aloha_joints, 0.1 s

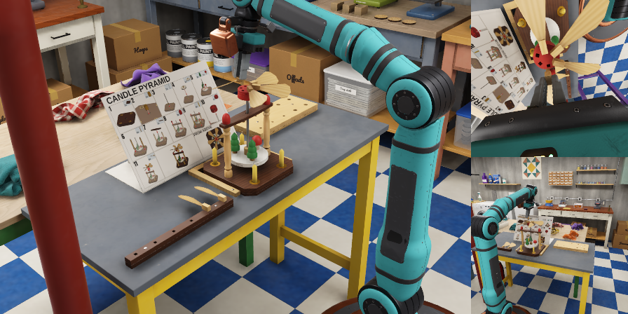R joints 3 -5 84 12 102 -90, 582 21 329, 0 21 -98, -100 0 0, 11. Base. Camera -463 1129 904, 61 -63 -48, -73 -68 -3
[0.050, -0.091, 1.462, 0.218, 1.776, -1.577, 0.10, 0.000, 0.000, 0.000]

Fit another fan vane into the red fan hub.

[0.050, -0.094, 1.475, 0.217, 1.765, -1.578, 0.00, 0.000, 0.000, 0.000]
